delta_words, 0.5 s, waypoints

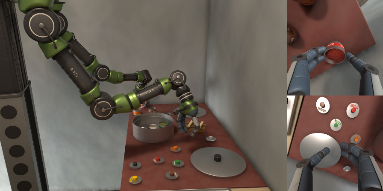R 183 495 1001, 1 100 0, -60 0 80, 27, tips 0 -23 145, 12 22 147, -12 21 147. L -25 612 1741, 12 99 12, -70 0 71, 47, tips 0 33 145, 12 -31 147, -12 -32 147. Base. Camera 1448, -1 30 95, 100 3 0

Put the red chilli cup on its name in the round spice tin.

R right 0 open 1t500500500i500500500m500500500 L right 1 up 44 near 5 cw 1 close 15t500490498i500508499m500509498
